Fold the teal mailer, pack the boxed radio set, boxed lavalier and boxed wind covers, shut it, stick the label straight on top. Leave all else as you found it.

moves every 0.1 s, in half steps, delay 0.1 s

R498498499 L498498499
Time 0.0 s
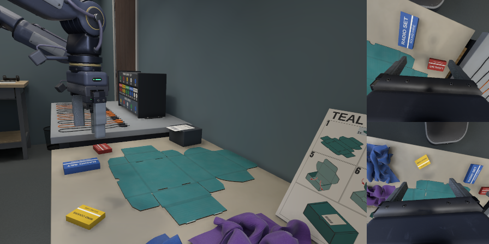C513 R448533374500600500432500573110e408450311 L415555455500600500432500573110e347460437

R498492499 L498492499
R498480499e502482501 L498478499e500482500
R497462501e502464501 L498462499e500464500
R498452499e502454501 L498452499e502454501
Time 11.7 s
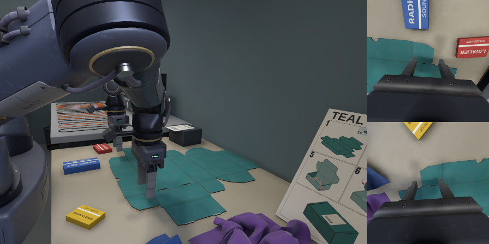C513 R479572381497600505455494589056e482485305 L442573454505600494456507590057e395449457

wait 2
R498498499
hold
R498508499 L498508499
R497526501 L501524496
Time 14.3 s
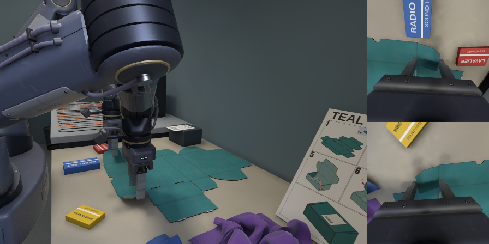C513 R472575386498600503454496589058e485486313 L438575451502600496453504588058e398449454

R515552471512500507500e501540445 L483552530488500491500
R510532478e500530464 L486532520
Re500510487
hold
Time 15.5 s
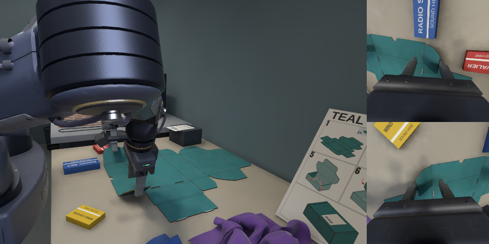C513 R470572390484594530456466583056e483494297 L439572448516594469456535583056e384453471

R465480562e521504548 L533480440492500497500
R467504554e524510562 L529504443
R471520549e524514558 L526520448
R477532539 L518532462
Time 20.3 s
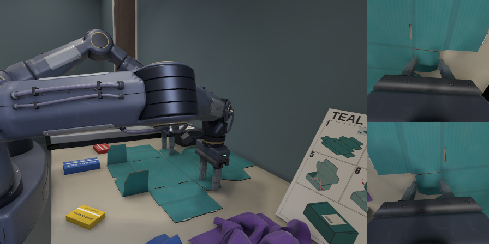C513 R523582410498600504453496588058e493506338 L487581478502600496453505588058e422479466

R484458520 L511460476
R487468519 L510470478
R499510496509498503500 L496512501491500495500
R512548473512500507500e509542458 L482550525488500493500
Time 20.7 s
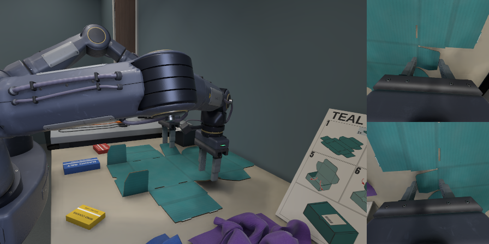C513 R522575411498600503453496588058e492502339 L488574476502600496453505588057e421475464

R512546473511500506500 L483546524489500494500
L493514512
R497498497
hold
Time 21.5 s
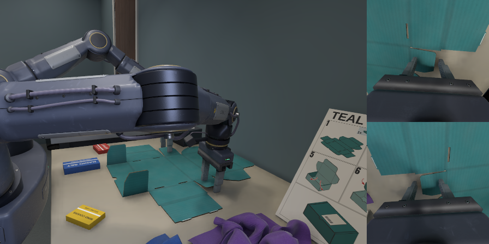C513 R524582407495599510453489588056e493508333 L486581480506599490453512588056e419479470

R480480531516500508500 L512482473484500492500
R481452529534500519500 L512454473466500481500
R477432539543500522500 L518432462460500477500
R467434554536498519500 L527432444465502479500
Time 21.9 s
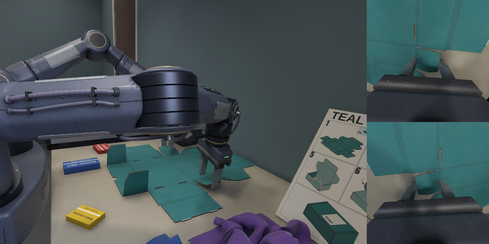C513 R522578411489597520455477586058e493508330 L488578477511597480454523586058e416479473

R465452560523498513500e502510513 L533452438477502487500
R465472560e502510530 L533470438
R466492558e501508543 L531490439
R467512554e499510542 L527510444
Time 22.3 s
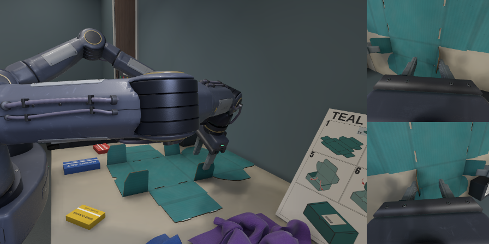C513 R516567423480591537457458580056e494509331 L494567465519591463457542580056e413478475

R473526544e500516536 L520526456
R480534531e500524528 L516534468
R487538519 L509538480
R493534508 L503534491
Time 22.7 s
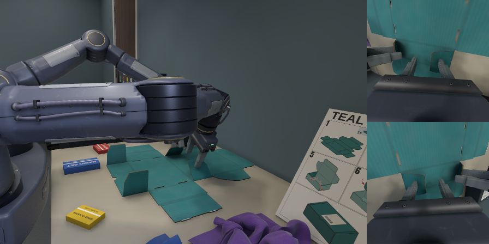C513 R511572432480591537457458580056e494512338 L499571456519591463457542580056e419480471

R497524503 L499524496
R498510499
R503488492 L493490506
R507462481498500499500 L488464517
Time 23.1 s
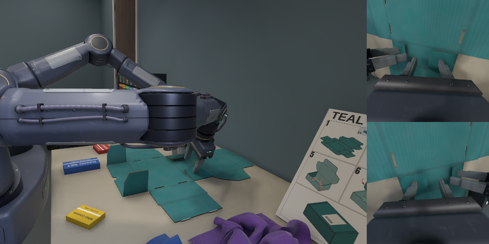C513 R510577434480591537457458580056e494515339 L500577454520591463458542580056e421483471

R514444469495500496500 L481442529504500501500
R518434457491500495500 L473434539509500505500
R519436441488500493500e494454475 L461436548514500507500e469460497
R517438423484500492500e493452461 L446440555518500509500
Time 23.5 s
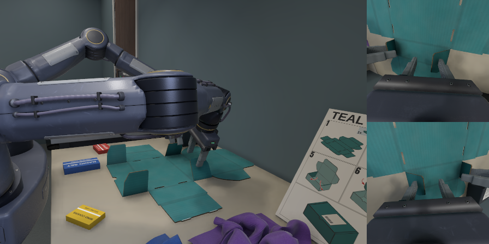C513 R513568428482592534456462581056e493507336 L496567460518592465457539581056e416477471

R510456408483500489500e491454448 L427456559518500509500
R502482396483500489500e489462436 L413482558516500510500
R496508390484500492500e486474427 L405508557516500510500
R494514387484500492500e482476425 L404516554516500510500
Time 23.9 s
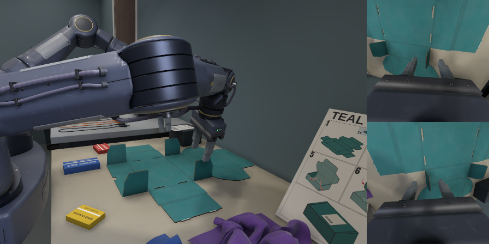C513 R515559410488597523454474585056e491498324 L483559472513596477455526585056e406466472

R492516387484500492500e480476427 L402516554514500507500
R492518388486500493500e477478430 L402518554514500507500
R490532405488500493500e480490444 L411532544514500507500
R486558421488500493500 L424558532514500509500
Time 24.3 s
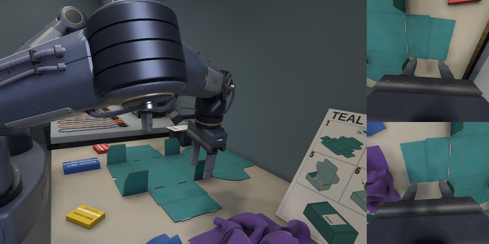C513 R514562387494599513453486587056e487493308 L463562483507599487454515587056e396460473

R486558450489500496500 L450558516509500505500
R492532476 L475534504
L494506500502500501500
hold
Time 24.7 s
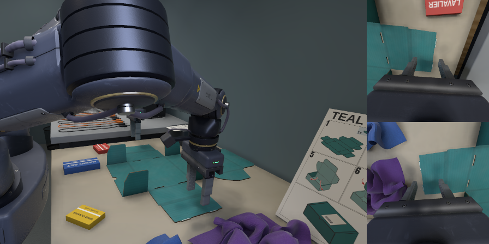C513 R512572375497600505453494588056e484493302 L452572488504600494453507588056e395460474

hold
hold
R497516503 L499516497
R496534505 L499534497
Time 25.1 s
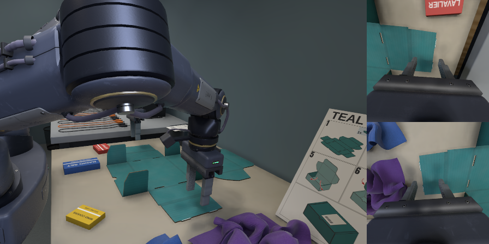C513 R512572375497600505453494588056e484493302 L452572488503600494453506588056e395460473

R496544505 L501546498
R494542504e511530506 L501542496
R493528506 L502528494
R493516508 L502516490
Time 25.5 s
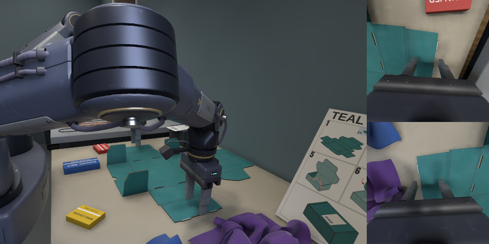C513 R511580376497600505453494588056e486497304 L452580487503600494453506588056e399464475

R491504512 L505504487
R491500512 L505500487
L503498491
R495496507 L502496494
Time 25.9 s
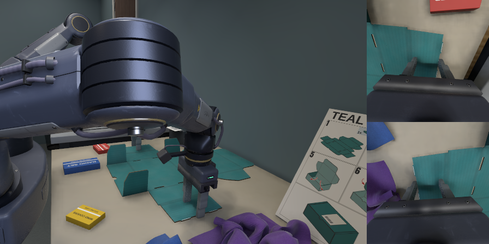C513 R510582378497600505453495588057e487499305 L453582485503600495453506588056e401465475

R495490507 L502490494
R496482505 L502482494
R493470506 L503470492
R492458510 L504460489
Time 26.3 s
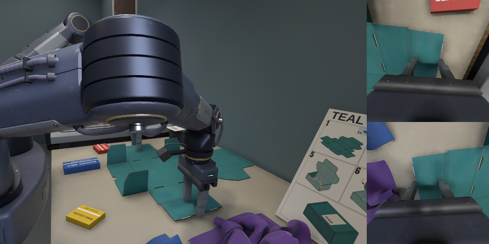C513 R510581378497600504453495588057e487497306 L453581485503600495453506588057e400464474

R489450517e496482505 L507452481
R484448526e498482510 L512448473
R479450533e500482517 L517450464
R479458535 L517460464
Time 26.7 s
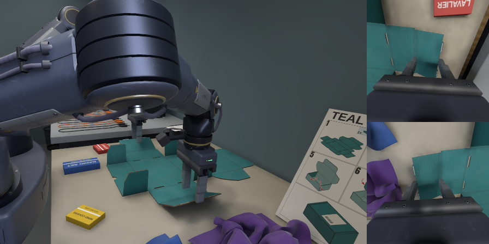C513 R509572381498600504453495588057e486493306 L454572483503600495453505588057e397460471

R495504509506500502500 L503504492494500498500
R513546477508500503500 L485546522493500495500
R522572457509500505500 L477572540491500495500
R520572458509500505500e501552462 L477572539491500495500
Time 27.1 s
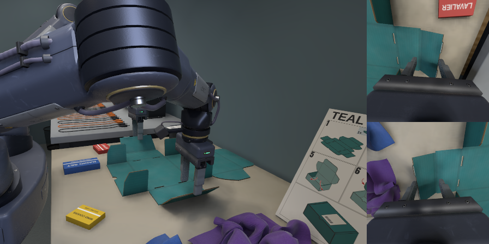C513 R509572381497600506453494588057e486493306 L455571483504600494453507588057e397460471

R513544471 L483546528
R503514486 L490516511498500499500
hold
hold
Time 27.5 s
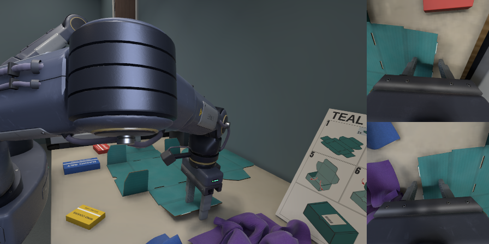C513 R511582376495599510454489588056e486499301 L452582488506599490453511588056e397466478

R490500516 L507498488
R483494530 L513494475
R482472532502500501500 L514474473
R485448524e498482510 L511450476498500499500
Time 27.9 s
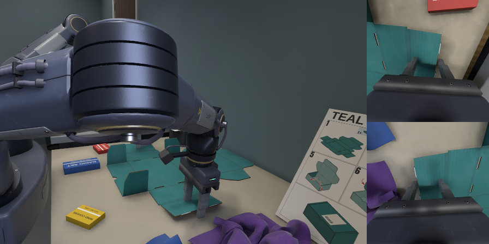C513 R510581379495599510454489588056e487499303 L453581486505599490453511588056e398466477

R479438535506500502500 L517438464493502495500
R472444547511500506500 L524442451489500494500
R465452562517498511500 L532452437483500489500
R463462565523498513500 L535462432477500487500
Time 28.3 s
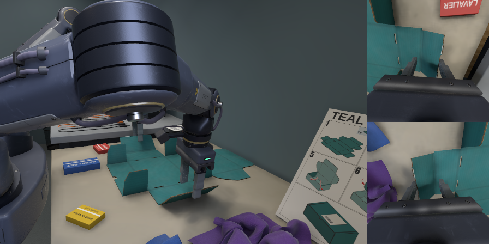C513 R507571385494599512454486588057e486495305 L457570480507599487453515587057e395460473

R465474562529500515500e508530496 L531474439471500485500
R471488549531500515500 L525486449471502485500
R476500536519500511500 L518500462481500489500
R485508524507500505500 L511510474493500495500
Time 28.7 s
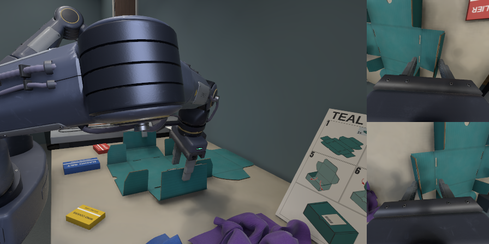C513 R500565397484594529456467583056e487499305 L463565468515594470456533583056e393461475

R499516497488500493500 L497516501512500507500
R514518473474500484460 L484518526527500514460
R518514462472500483460 L478514537529500515460
R518510462477500487460e499482515 L478512537523500513460
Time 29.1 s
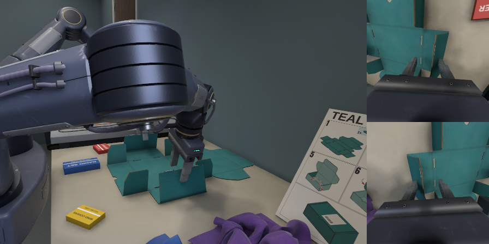C513 R500568397488596523454474585056e488497309 L463568468513596476455527585056e396460473

R517510464481500489460e499490508 L479510535519500511500
R516510468483500489460 L482510532518500509500
R510510478 L485510522512500507460
R503512492496500499500 L493512508506500502471
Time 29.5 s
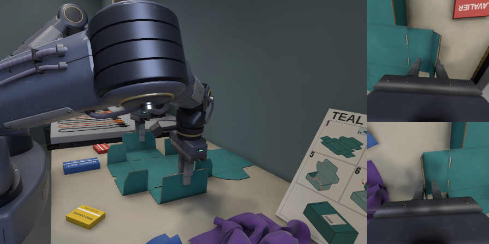C513 R504570390496600509453490588011e487493311 L459570475505599491453511588029e399459469

hold
L498502499500500500500
L500500500
hold
R498506499 L500498500
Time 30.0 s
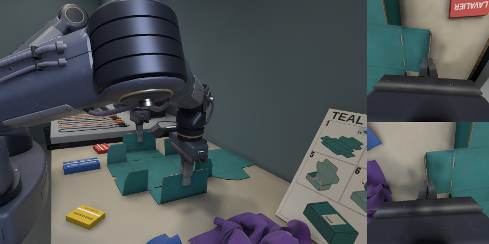C513 R505571389496600507453492588002e487493311 L459572476504600493453508588002e400459469

R497496503 L501486498
R495480509 L501470496
R489458517 L505454487
R484442526e497478520 L511444476
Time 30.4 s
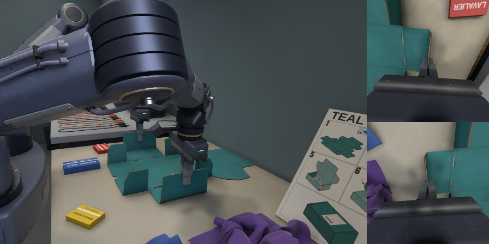C513 R505570389497600506453493588002e487492312 L459570476504600493453508588002e399458468

R477442539e499482525 L518442462
R472448547e501486532 L523448453
R472462547e502492530 L523466453
R478482537e504502518 L517484466
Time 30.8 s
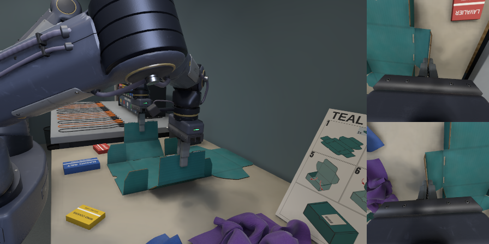C513 R502559395498600504453496588002e487486317 L462558471503600495453506588002e397453463

R494508506e504512495 L499508496
R510532478507500505528e502518471 L485532524496500499528
R517550464505500504500e504528461 L476550536
R514554467e505532468 L480556531
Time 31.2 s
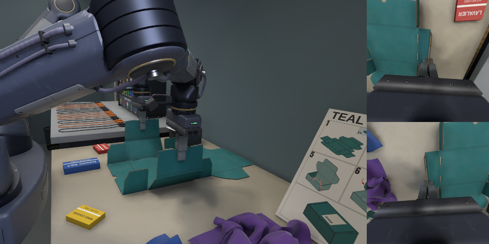C513 R501558395498600505453495588002e486486317 L462557470503600495453506588002e397453463

R507536481 L488540515
R502508490 L493512506
R505468485 L489470513
R509442476503500499500 L483440524500502500540
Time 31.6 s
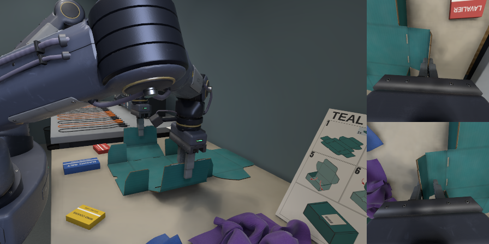C513 R504565391497600506453493588030e487490313 L460565475504600494453507588002e398456466

R497432478505500493500e477464470 L488430515503514497540
R474444489507502486505 L499440497508528496540
R445470499514504473500 L507462481517550495530
R420494503520504463500e454444462 L512482473521568495500
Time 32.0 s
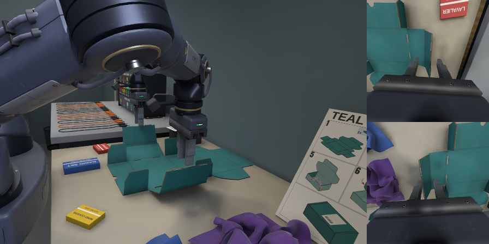C513 R503553387502600509453492588030e482482307 L458553477505600495462506592055e391451465

R407504504524504458500e453442472 L515490465524576494500
R404506506525504456500e458442493 L517492466526578493500
R409516511525502454500e485462529 L517490464527578491500
R415528518525502454500e530504569 L519490464526580493500
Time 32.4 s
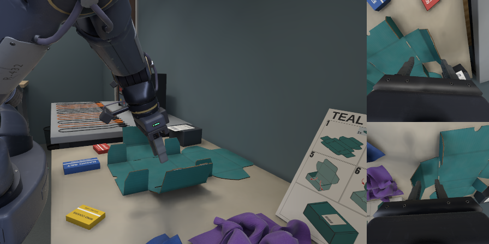C513 R486553388531592523454493588035e472470302 L461550471510599509513490599071e389449461

R433544525523504460500e574558612 L519490464524578492500
R450558531520504463495e592602651 L520492463524578492500
R476574525513502477500 L517490464524576492500
R493582514 L517490466524572494500
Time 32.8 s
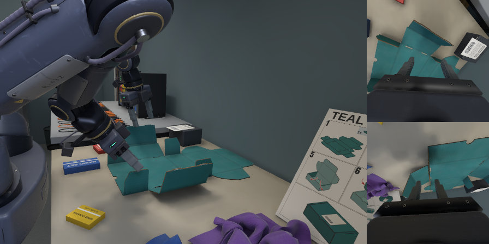C513 R472562393557574535453494588035e484479323 L465548463524596517563471573071e387447459

R501560503503500497500 L510492474515548495500
hold
R500502500500500500500
R500498500
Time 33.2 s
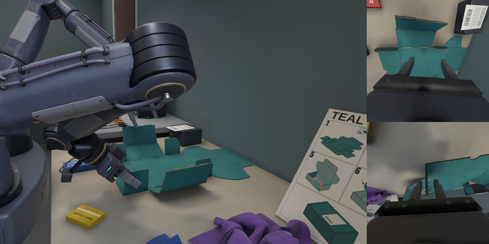C513 R471574395560570538453493588030e491495334 L468546458534593517582462543071e385446459

hold
hold
hold
R500498500500500500482
R500498500500500500470
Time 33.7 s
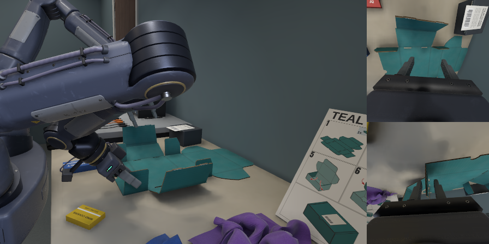C513 R471574395560571537453493588030e491494333 L468547458533593517582462544071e385446459

R500500500
R500500500
hold
hold
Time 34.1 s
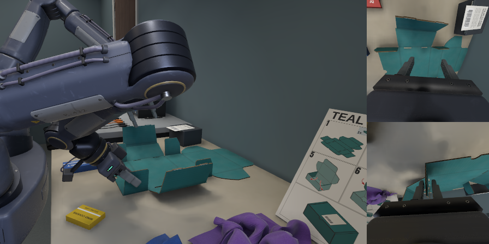C513 R471574395560571537453493588012e491494333 L468547458533593517582462544071e385446459

hold
R500498500499500502500
R504492501490500516500
R509486503480500531500
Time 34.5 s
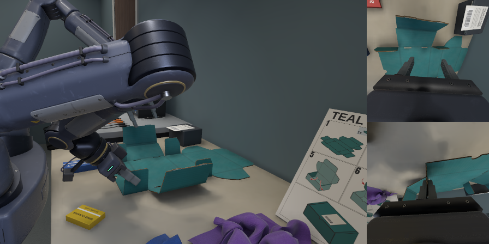C513 R471574395560571537453493588002e490494332 L468547458533593517582462544071e385446459

R509482503476500542500
R506482502477502545500
R499486497477502545500e478464466 L493504495
R493490491475502544500e491490478 L488508491
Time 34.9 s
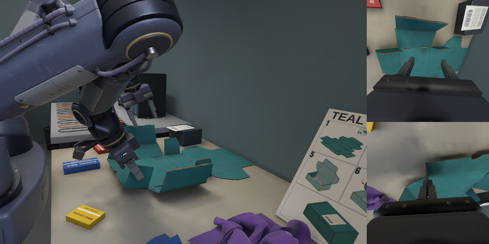C513 R474571396539588526454494589002e484479322 L468547458533593517582462544071e385446459

R488496487475502544500e503508486 L485510488
R486498486475500544500e510522495 L487510489
R488500487475500546500e518534502 L487512489
R489500490474500548500e524544511 L485512488
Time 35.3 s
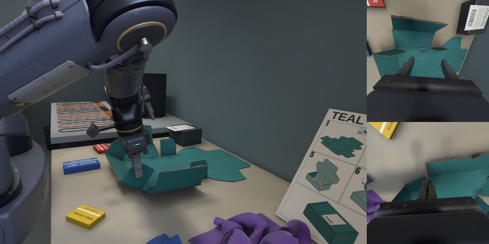C513 R472569394511599511457495590002e483479319 L466549457534593517582462544071e385445458

R496502494475500546500e526552522 L484510490
R501504498475500544500 L484510490
R506508502473500544500 L487510489
R511510504473500544500 L487512489
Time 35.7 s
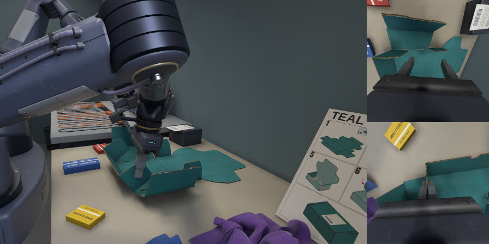C513 R472569393478597494458496591002e488488322 L463551455534593517582462544071e385445457

R512512507475500544500e522570555 L487512489
R512514507476500542500e517574557 L484512490e505502504
R512516507476500542500e512574560 L485510488
R511516506477500539500 L486510491
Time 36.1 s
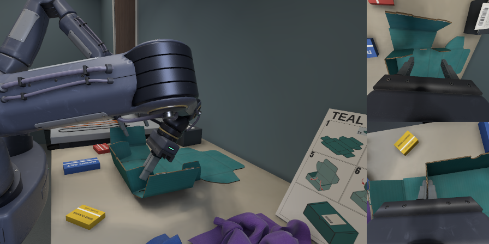C513 R475571395449583479459498591002e492501333 L460554452534593517582462544071e386445457

R506510502485500524500 L490506492
hold
hold
hold
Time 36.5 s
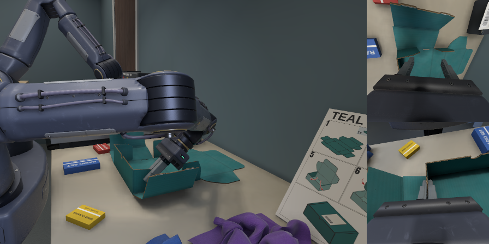C513 R477574396435570471459500591002e493510341 L459555451533593517582462544071e386445456

R498500499
hold
L497508501
R498500499499500502500 L494524500
L492530499502498501500
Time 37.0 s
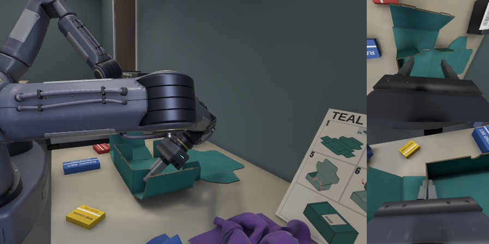C513 R477574396435570471459500591002e493510341 L458557451534593517582462544071e387445456

L494526498
R498500499499500502533 L496516499
hold
hold
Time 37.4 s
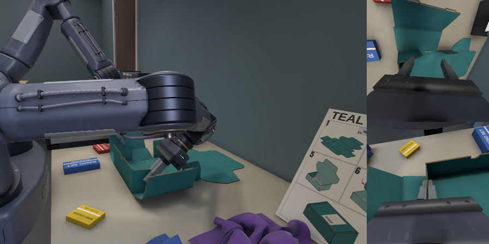C513 R477574396435570471459500591003e493510341 L458561451533593518581462544070e391446456

hold
hold
hold
R514488509505498493500
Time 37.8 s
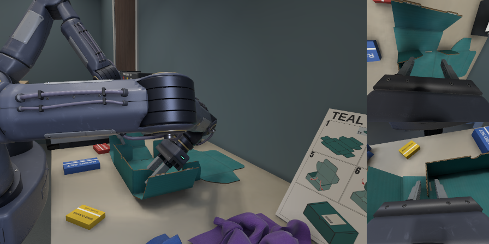C513 R477574396434569471459500591035e493510341 L458561451533593518582463544070e391446456

R544472527514492484500e493464519
R568466540521488478493e488452532
R577478545520490475500e489468536
R579502546517496476500
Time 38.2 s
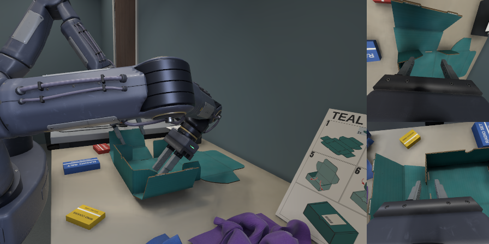C513 R487569401444579475454496589035e492505345 L458561451533593518582463544070e390446456

R582520549516498478500
R581532547513500481500
R581534547511502481500
R564528536510502484500
